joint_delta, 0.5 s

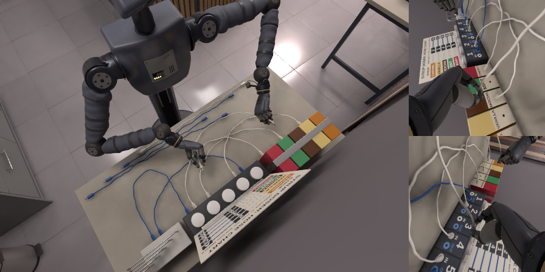R joints 22 36 -59 127 -9 -51 -24, 485 -52 998, 88 -15 -45, 16 99 -2, 2, tips 16 36 124, 16 61 126, 7 45 63, -10 43 56, -22 42 51. L joints 28 90 -64 125 -12 -16 23, 474 348 999, 73 29 -62, -36 93 1, 3, tips 16 -35 124, 16 -60 125, 7 -45 63, -10 -43 56, -22 -42 51. Torso joints 798. Base. Camera 718 -151 1937, -34 18 -92, 52 85 -2

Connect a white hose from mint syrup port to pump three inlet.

R696485402286844675377498t501516494i502484494m500500500r500500500l500500500 L700378301346716650211497t500493498i501507497m500500500r500500500l500500500 B500500500
